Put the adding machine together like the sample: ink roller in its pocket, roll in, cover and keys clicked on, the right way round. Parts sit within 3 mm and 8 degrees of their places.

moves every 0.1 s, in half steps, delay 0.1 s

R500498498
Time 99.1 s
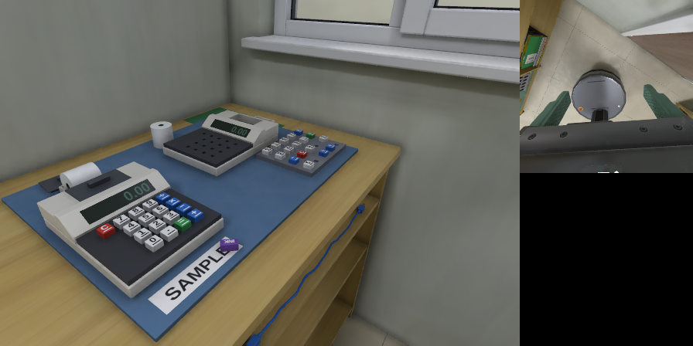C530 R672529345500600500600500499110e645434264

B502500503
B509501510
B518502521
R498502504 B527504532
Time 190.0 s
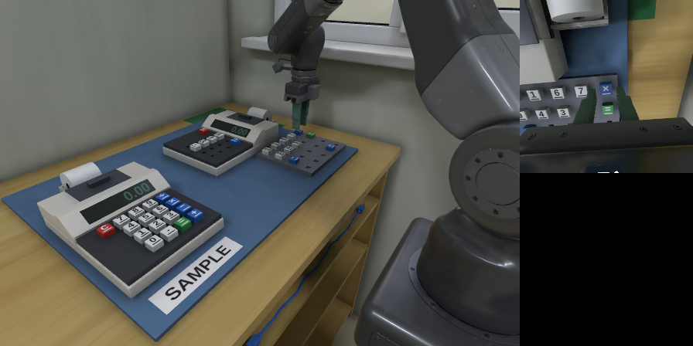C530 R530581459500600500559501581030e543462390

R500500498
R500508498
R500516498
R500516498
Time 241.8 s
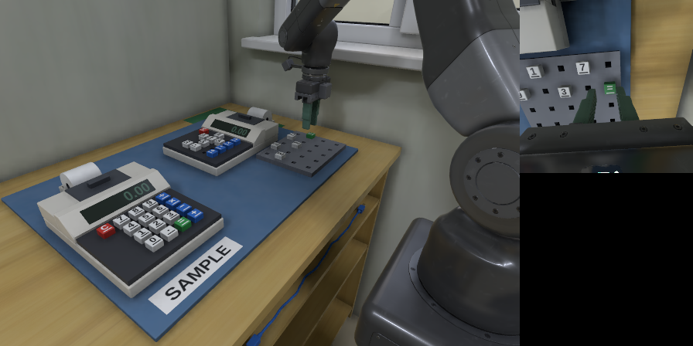C530 R537580453500600500559501581030e547457386

hold
hold
R500498498
hold
R500506498
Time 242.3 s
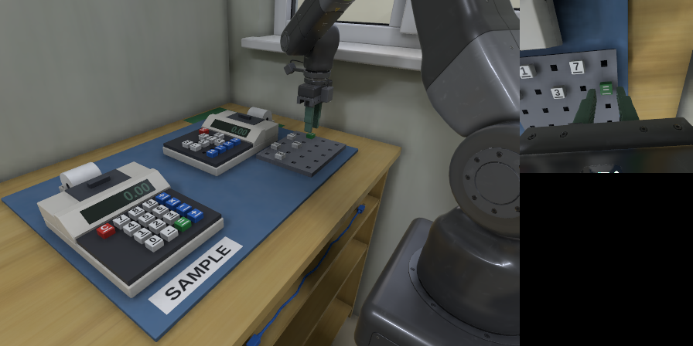C530 R538581454500600500559500581030e547458387

R500518498
R500522498
R500514498
hold
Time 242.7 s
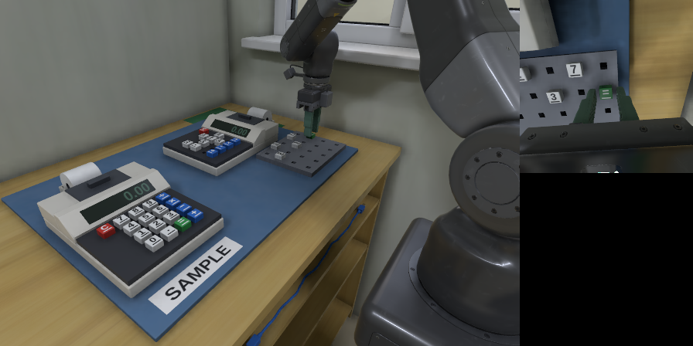C530 R537584454500600500559500581030e547460389

R500500498
R500500498500500500470
hold
hold
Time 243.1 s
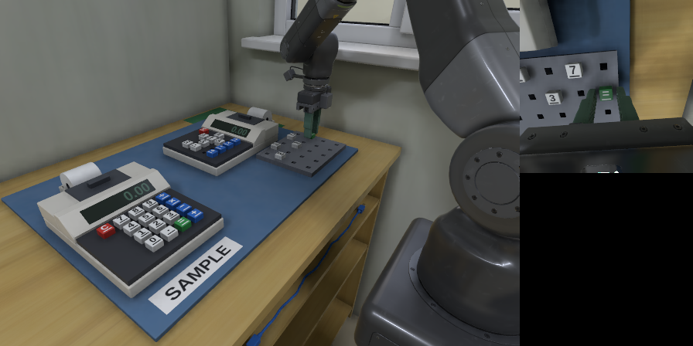C530 R537585454500600500559500581030e546460389

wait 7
R500498496
hold
hold
hold
R500486498
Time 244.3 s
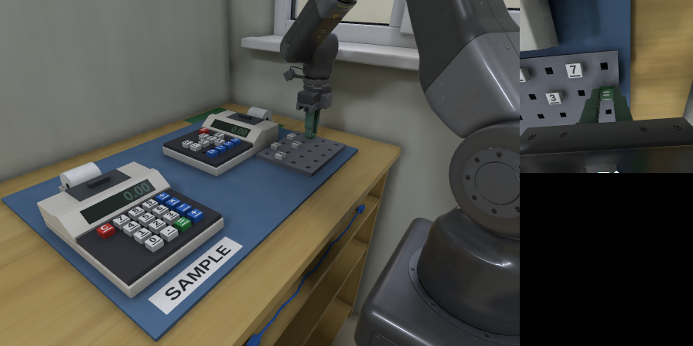C530 R537585453500600500559500581019e546460389

R498472496
R492450492500506500500
R480434486500514500500
R450428470500532500500
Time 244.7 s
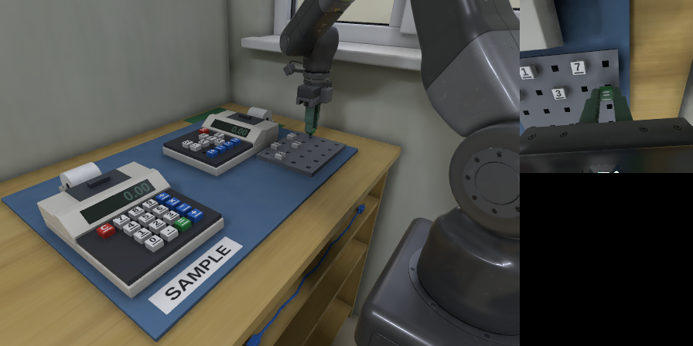C530 R537579453500600500560500580019e547457386

R420438456500552500500
R402458447500562500500
R398478445500566500500
R396490443500568500500
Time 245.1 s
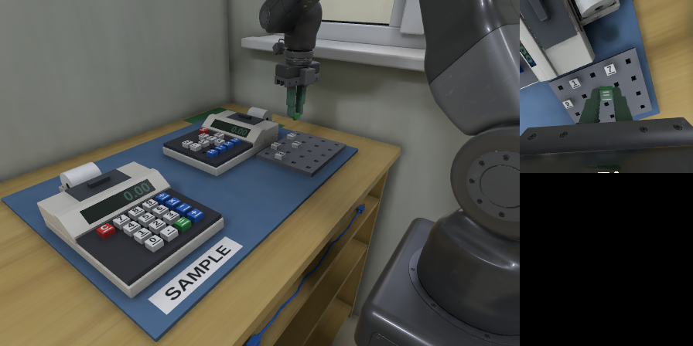C530 R521567445500600500583500555019e543451375

R396492443500568502500
R396492445500568502500
R398492445500568502500
R398496445500568500500
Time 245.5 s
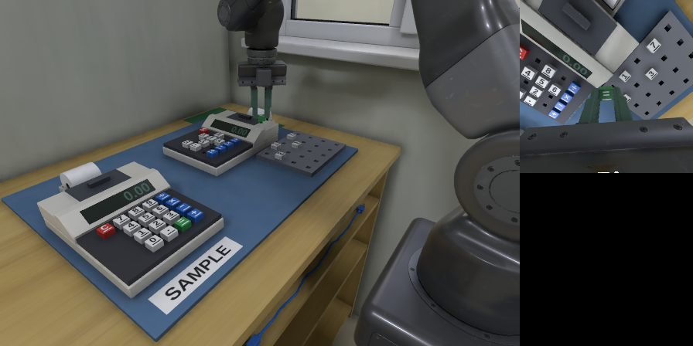C530 R499565433500600500600500508019e534450368

R398500443500568500500
R400512447500566502500
R410526451500560502500
R438540466500542502500
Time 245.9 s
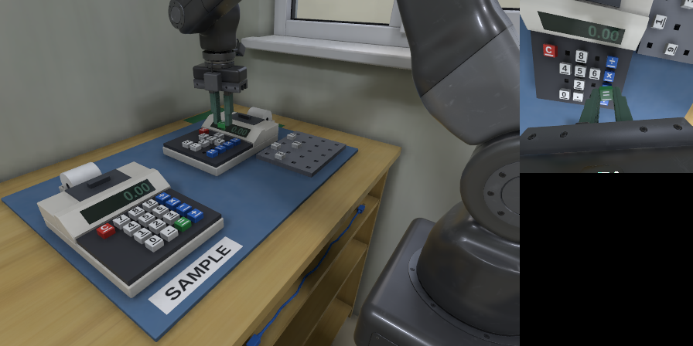C530 R476566421501600500591500459019e523453362

R468544482500522502500
R490528494
R500508498500502500500
hold
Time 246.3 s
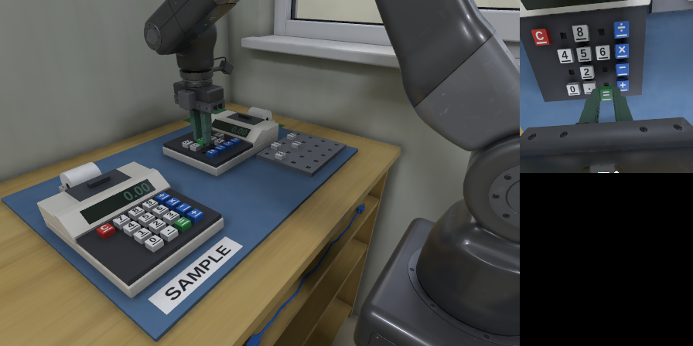C530 R467574416500600500581500441019e516458362

R502498498
R502500498
R502510500
R502520500
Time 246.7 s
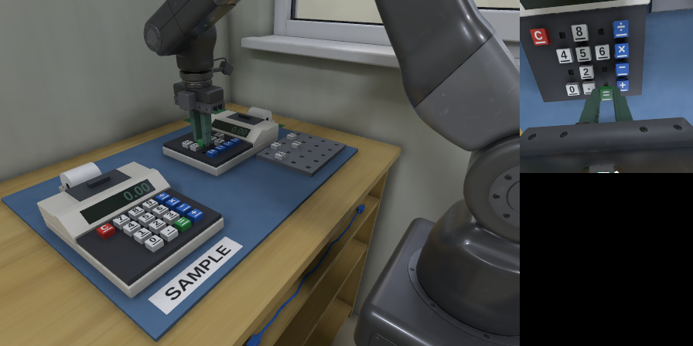C530 R467574416500600500581500441019e516458362

R500518500
R500510500
R502504500
R502502498
